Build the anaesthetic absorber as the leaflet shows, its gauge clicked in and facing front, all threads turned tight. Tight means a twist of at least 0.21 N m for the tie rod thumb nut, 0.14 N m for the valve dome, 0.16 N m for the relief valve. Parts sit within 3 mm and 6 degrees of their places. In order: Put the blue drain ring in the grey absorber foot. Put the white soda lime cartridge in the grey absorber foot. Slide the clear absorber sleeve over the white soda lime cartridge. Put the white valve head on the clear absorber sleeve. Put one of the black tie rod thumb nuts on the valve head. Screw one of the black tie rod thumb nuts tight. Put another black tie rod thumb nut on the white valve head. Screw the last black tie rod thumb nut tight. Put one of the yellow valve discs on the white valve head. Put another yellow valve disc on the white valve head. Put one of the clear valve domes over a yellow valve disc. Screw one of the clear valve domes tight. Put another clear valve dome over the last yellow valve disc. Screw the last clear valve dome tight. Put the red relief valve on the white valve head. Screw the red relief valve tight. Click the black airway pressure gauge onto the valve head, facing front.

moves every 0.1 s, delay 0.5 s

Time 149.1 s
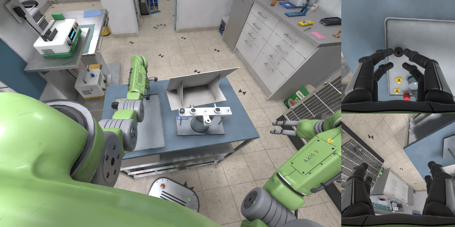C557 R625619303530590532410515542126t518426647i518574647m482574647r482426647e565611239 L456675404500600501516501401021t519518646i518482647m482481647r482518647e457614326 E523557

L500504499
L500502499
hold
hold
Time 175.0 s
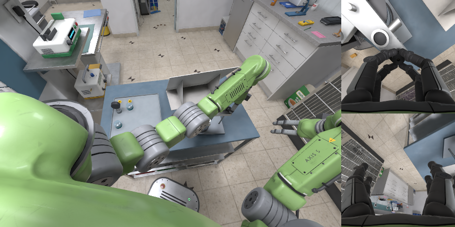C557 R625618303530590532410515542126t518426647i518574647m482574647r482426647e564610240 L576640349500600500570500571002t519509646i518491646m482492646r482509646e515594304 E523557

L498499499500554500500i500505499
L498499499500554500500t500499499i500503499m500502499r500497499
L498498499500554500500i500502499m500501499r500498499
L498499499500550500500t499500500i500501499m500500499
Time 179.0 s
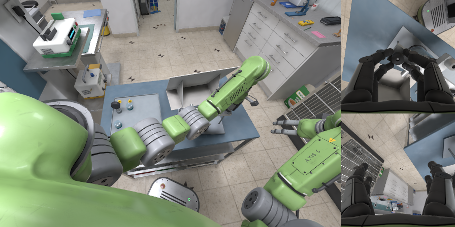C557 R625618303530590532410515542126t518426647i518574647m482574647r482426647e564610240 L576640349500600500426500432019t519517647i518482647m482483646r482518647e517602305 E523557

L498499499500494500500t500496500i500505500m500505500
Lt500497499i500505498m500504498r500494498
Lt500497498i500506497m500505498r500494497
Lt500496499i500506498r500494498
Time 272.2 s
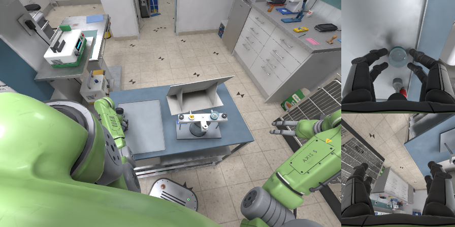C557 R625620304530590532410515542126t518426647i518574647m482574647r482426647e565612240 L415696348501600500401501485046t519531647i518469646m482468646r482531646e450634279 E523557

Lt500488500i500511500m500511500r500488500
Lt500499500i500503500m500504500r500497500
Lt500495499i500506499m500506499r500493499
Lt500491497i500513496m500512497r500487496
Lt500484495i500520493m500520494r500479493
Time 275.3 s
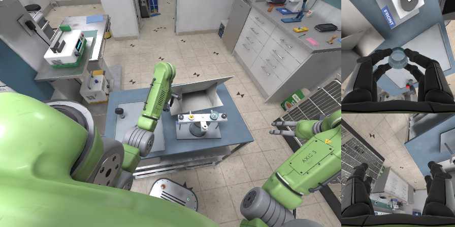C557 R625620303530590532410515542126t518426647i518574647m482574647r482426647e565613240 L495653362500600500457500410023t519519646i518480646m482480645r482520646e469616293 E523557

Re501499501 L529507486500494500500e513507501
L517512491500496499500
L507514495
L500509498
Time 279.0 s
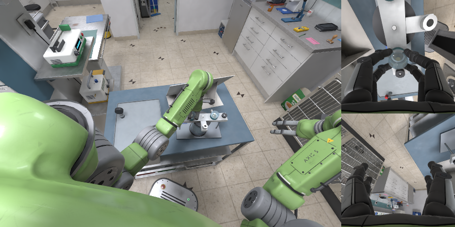C557 R625619303530590532410515542126t518426647i518574647m482574647r482426647e565611240 L529653347500600499489499401023t519519646i518480646m482480645r482520646e482612291 E523557

hold
L499502499500522500500t499490496i501516494m501515494r501483493
L499502499500545500500i501515495m501515495r501484494
L499501499500555500500t499491497i501515495m501514495r501485494e498489498
L499501499500556500500i501514495m501514495r501485495
L499501499500556500500i501514495m501513495r501485494
L499501499500555500500i501514496m501513496r501485495
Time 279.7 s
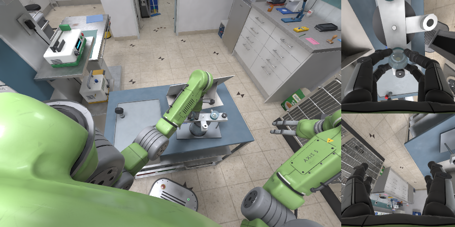C557 R625619304530590532410515542126t518426647i518574647m482574647r482426647e565611240 L529653348500600500489500401023t519519646i518480646m482480645r482520646e482612291 E523557

L499501499500555500500i501514496m501513496r501485495
L499501499500556500500e498488499
L499501499500556500500
L499501499500555500500e500495500
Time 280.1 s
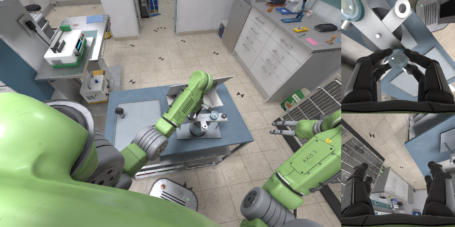C557 R625620304530590532410515542126t518426647i518574647m482574647r482426647e565612240 L529655347500600500427500431023t519519646i518480645m482480645r482520646e481610290 E523557

L499501499500555500500e500501501
L499501499500556500500
L499501499500555500500e500500501
L499501499500555500500
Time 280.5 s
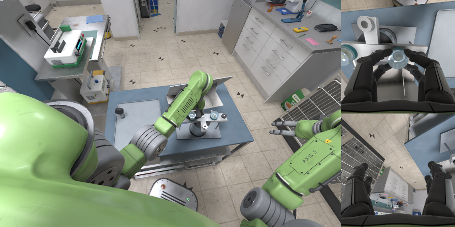C557 R625621304530590532410515542126t518426647i518574647m482574647r482426647e565612240 L529654347500600500400500504023t519519646i518480646m482480645r482520646e481606289 E523557

Re501499501 L499501499500556500500e501502501
L499501499500556500500
L499501499500555500500
L499501499500555500500
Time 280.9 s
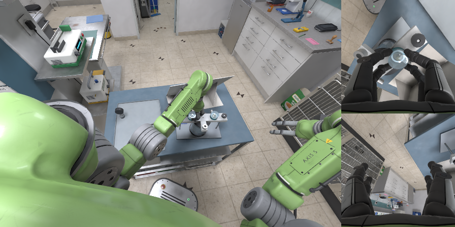C557 R625620304530590532410515542126t518426647i518574647m482574647r482426647e565612240 L529654348500600500434500575023t518519646i518480646m482480645r482520646e480604289 E523557

L499501499500556500500
L499501499500556500500
L499501499500555499500
L499500499500555499500
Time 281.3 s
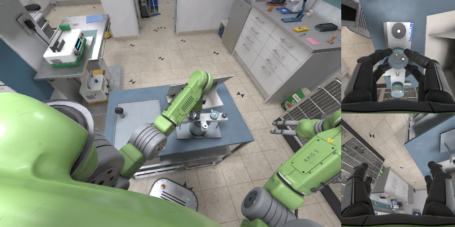C557 R625619304530590532410515542126t518426647i518574647m482574647r482426647e565611240 L529653348500600500508500600023t518519646i518480646m482480645r482520646e480603289 E523557

L499500499500555500500t500492497i501514495m501513495r501486495
L499501499500555500500
L499500499500555500500
L499500499500556500500
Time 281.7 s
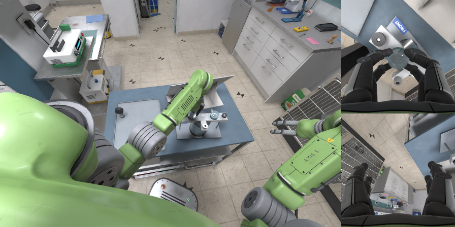C557 R625619304530590532410515542126t518426647i518574647m482574647r482426647e565611240 L529653348500600500577500564023t518519646i518480646m482480645r482520646e480599289 E523557

L499500499500555500500
L499500499500552500500t499494498i501511497m501510497r501489497
L499500499500533500500t500498499i500504499m500503499r500496499
L499499499500514500500t500501500i500499500m500499500r500501500
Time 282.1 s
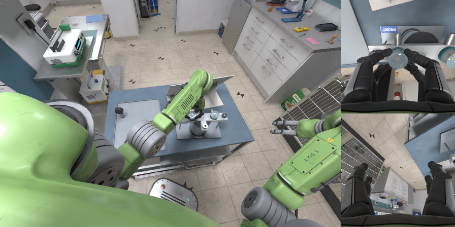C557 R625619304530590532410515542126t518426647i518574647m482574647r482426647e565611240 L529653347500600500599500490023t519519646i518480646m482480645r482520646e480596288 E523557

Lt500501500i500499500m500499500r500501500
L499498499499498500500t500502500i500499500m500499500r500502500
L499498499500479500500t500502500i500498500m500498500r500502500
L499499500500459500500t500506500i500494500m500494500r500506500
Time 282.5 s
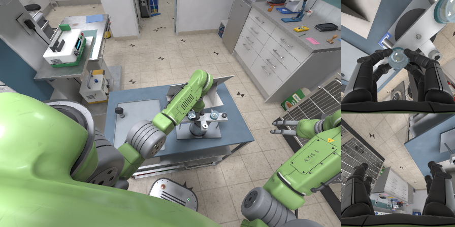C557 R625619303530590532410515542126t518426647i518574647m482574647r482426647e565611240 L529653347500600500563500423023t519519646i518480646m482480645r482520646e480596288 E523557

L499499499500448500500t500507500i500492500m500492500r500508500
L498499499500447500500i500494500m500494501r500506500
L499499499500447500500t499503501m500497501r500503500
L499500499500446500500
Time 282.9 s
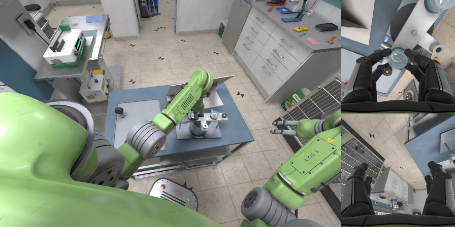C557 R625619303530590532410515542126t518426647i518574647m482574647r482426647e565611240 L529653347500600500554500416028t519521646i518478646m482478646r482522646e480596288 E523557

L499500500500446500500
L499499500500447500500
L499499499500447500500
L499499499500447501500
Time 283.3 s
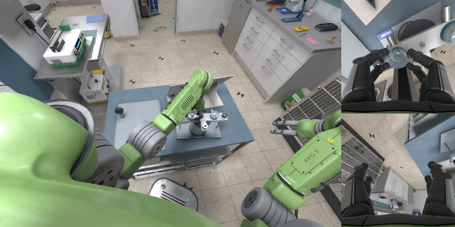C557 R625619303530590532410515542126t518426647i518574647m482574647r482426647e565611240 L529653347500600499594500467042t519528646i518471646m482471646r482529646e480600289 E523557

L499500499500447501500
L500500499500447500500
L499500499500446500500
L499499499500446500500
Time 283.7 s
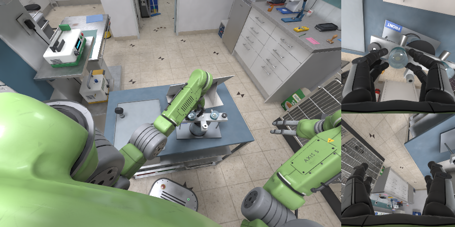C557 R625619303530590532410515542126t518426647i518574647m482574647r482426647e565611240 L529653347501600499590500543044t518529647i518470646m482470647r482530646e480604289 E523557

L499499499500447500500
L499499499500447500500
L499500499500447500500e501502502
L499500499500447500500e501497501
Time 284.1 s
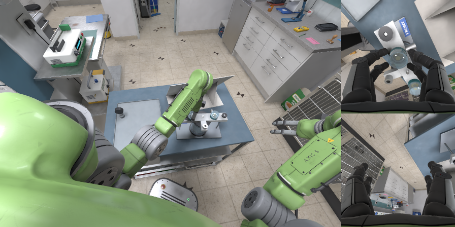C557 R625619303530590532410515542126t518426647i518574647m482574647r482426647e565611240 L529653347500600500535500594044t518529647i518470646m482470647r482530646e481609290 E523557

L499499499500446500500
L498500499500446500500e501500502
L499499500500447500500
L499500500500447500500e501499501
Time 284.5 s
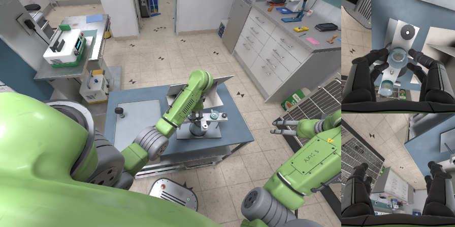C557 R625619303530590532410515542126t518426647i518574647m482574647r482426647e565611240 L529653347500600500459500591044t518529647i518470646m482470647r482530646e482613291 E523557

L500499499500447500500e501499501
L499499499500446500500e500499501
L499499499500446500500e500500502
L499499499500446500500e500500502
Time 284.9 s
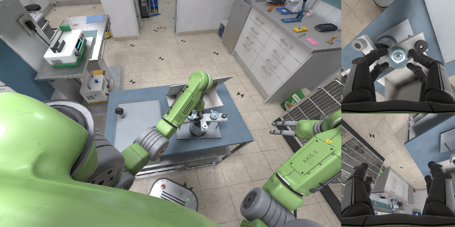C557 R625620303530590532410515542126t518426647i518574647m482574647r482426647e564612240 L529654347500600500407500536044t518529647i518470646m482470647r482530646e482614291 E523557

L499500499500446500500e500500501
L499499499500447500500
L498499499500447500500
L499500500500450500500t500497500i500502500m500503500r500498500
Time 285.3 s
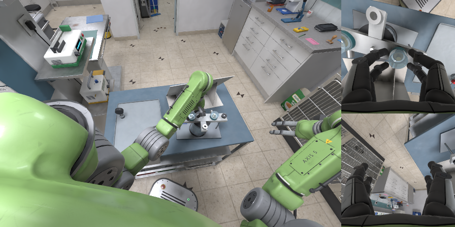C557 R625620303530590532410515542126t518426647i518574647m482574647r482426647e564612240 L529654347500600500408500461044t518529647i518470646m482470647r482530646e482614291 E523557

L499500500500465500500t500491500i500508500m500509500r500492500
L499499499501483500500t500495500i500511500m500510500r500490500
L499499499501494500500t500494500i500504500m500505500r500495500
Lt500499500i500505500m500504500r500495500
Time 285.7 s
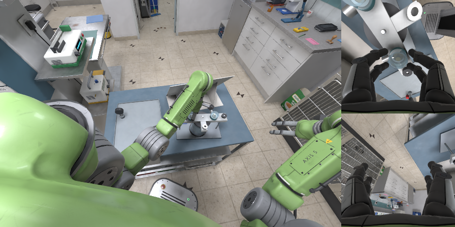C557 R625620303530590532410515542126t518426647i518574647m482574647r482426647e564612240 L529654347500600499462499408044t518529647i518470646m482470647r482530646e482615291 E523557

Lt500496499i500503499m500505498r500496499
Lt500492497i500510497m500512496r500490497
L499500499500504500500t500491497i500511496m500513495r500489496
L499499499500523500500m500512496e499493499
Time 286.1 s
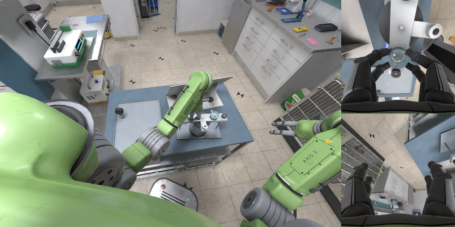C557 R625620303530590532410515542126t518426647i518574647m482574647r482426647e564612239 L529654347500600500513500401031t518523647i518476646m482477647r482524646e482618292 E523557

L499499499500543499500t500493498m500511497
L499499499500554499500r500489497
L499499499500556500500t500492497i500512496m500513496r500487496
L499499499500556500500t500490497i500513496m500515495r500486495
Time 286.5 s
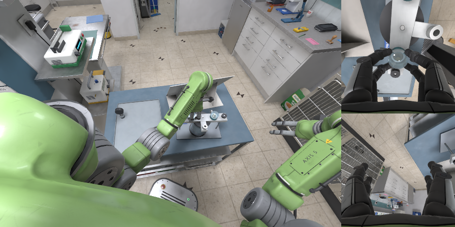C557 R625620303530590532410515542126t518426647i518574647m482574647r482426647e564612240 L529654347500600500514500401026t518521646i518479646m482479646r482521646e483618292 E523557

L499499499500556500500t500490496i500514495m500516494r500485494e498487498
L499498499500557500500
L499498499500557500500r500485495
L499498499500556499500r500486495
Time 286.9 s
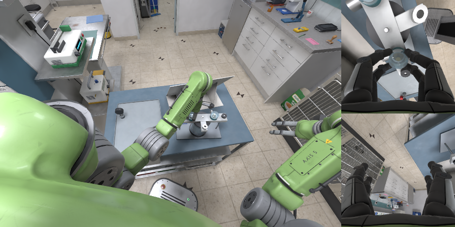C557 R625620303530590532410515542126t518426647i518574647m482574647r482426647e564612240 L529655347500600500454500411025t519520646i518480646m482480646r482520646e482615291 E523557

L499498499500556499500
L499498499500556500500
L499498499500556500500
L499498499500556500500
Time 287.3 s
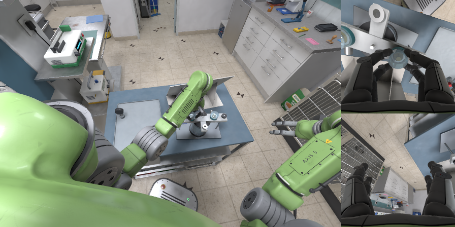C557 R625621303530590532410515542126t518426647i518574647m482574647r482426647e564612239 L529655347500600500404500473024t519520646i518480646m482480646r482520646e481610290 E523557

L499498499501556500500
L499498499501556499500e500498500
L499498499500556499500e501501501
L499498499500556500500e501500502
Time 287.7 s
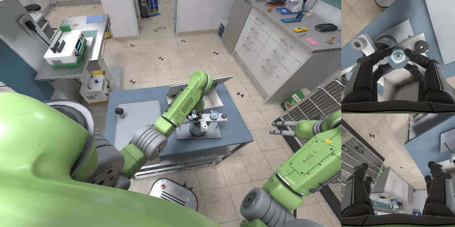C557 R625620303530590532410515542126t518426647i518574647m482574647r482426647e564612239 L529655347500600499414500552024t519520646i518480646m482480646r482520646e480607289 E523557

L499498499500556500500e501499502
L499498499500556500500e501499501
L499498499500557500500e501499501
L499498499500557500500e501500501
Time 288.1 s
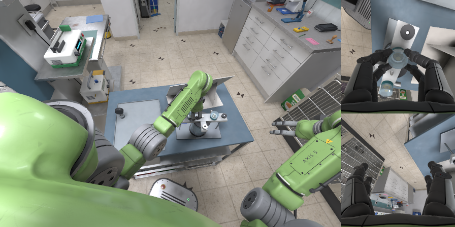C557 R625620303530590532410515542126t518426647i518574647m482574647r482426647e564611240 L529654347501600500478500598024t519520646i518480646m482480646r482520646e480604289 E523557

L499498499500556499500
Re501499501 L499497499500556499500e500501501
L499497499500557499500
L499497499501557500500
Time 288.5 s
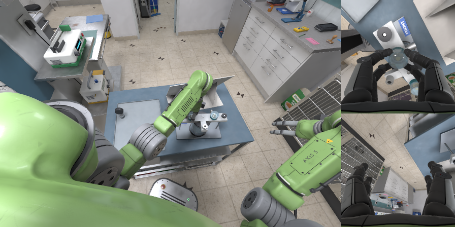C557 R625620303530590532410515542126t518426647i518574647m482574647r482426647e564612240 L529654347500600499556501583024t519520646i518480646m482480646r482520646e480604289 E523557

L499497499501556500500
L499497499500556500500
L499497499500552499500t499493498i501511496m501511496r501489496
L499498499500534499500t500498499i500504499m500504499r500496499
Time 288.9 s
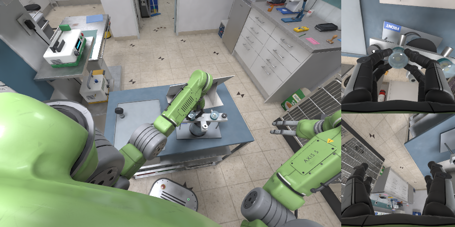C557 R625619303530590532410515542126t518426647i518574647m482574647r482426647e564611239 L529654347500600499599500516024t519520646i518480646m482480646r482520646e480603289 E523557

L499498499500514500500t500501500i500499500m500499500r500501500
L499498499500504500500t500501500i500499500m500499500r500501500
L499499499500498500500t500501500i500498500m500498500r500501500
L499500499500478500500t500502500i500498500m500498500r500502500
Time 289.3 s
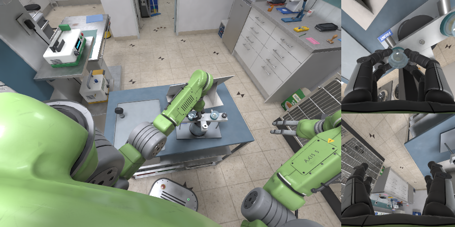C557 R625619303530590532410515542126t518426647i518574647m482574647r482426647e564611239 L529654347500600500579500439024t519520646i518480646m482480646r482520646e480600288 E523557

L499500499500457500500t500506500i500494500m500494500r500506500
L499500498500446500500t500507500i500493500m500493500r500508500
L499500499500444500500r500506500
L499500499500443500500r500503500
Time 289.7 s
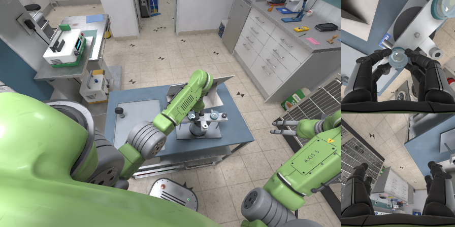C557 R625619303530590532410515542126t518426647i518574647m482574647r482426647e564611240 L529653347500600500564500423028t519522646i518478646m482478646r482522646e480599288 E523557

L498499499500444500500
L499499499500444500500t499500500
L499499499500444500500
L499500499500443500500
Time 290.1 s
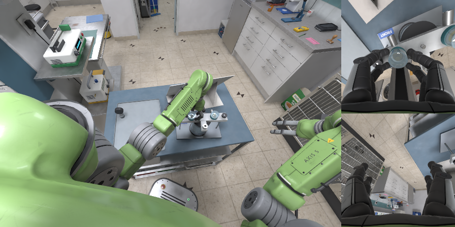C557 R625619303530590532410515542126t518426647i518574647m482574647r482426647e564611240 L529653347500600500597500474040t519528646i518472646m482472647r482528646e480601288 E523557

L499500499500443500500
L499500499499444500500
L499499499499444500500
L499499500500444500500
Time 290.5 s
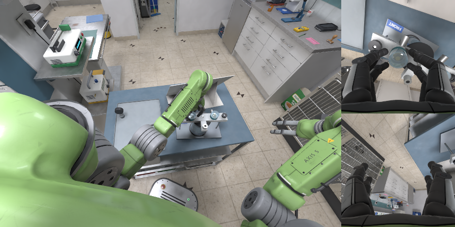C557 R625619303530590532410515542126t518426647i518574647m482574647r482426647e564611240 L529653347500600500585500553043t519529646i518470646m482470647r482530646e480606289 E523557

L499499500500444500500e502504501
Re502503502 L499500499500444500500e500499501
L499500499500447501500t500498500i500502500m500503500r500498500
L499500498500464500500t500492500i500508500m500508500r500492500
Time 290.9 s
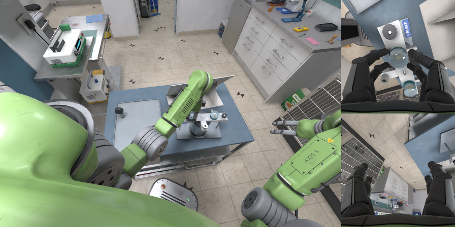C557 R625619303530590532410515542126t518426647i518574647m482574647r482426647e564611240 L529654347501600499520500598043t518529646i518470646m482470647r482530646e481611290 E523557

L499499499500482500500t500499500i500501500m500502500r500498500
Lt500496499i500507498m500508498r500492498
Lt500497500i500503500m500504500r500497500
Lr500496501
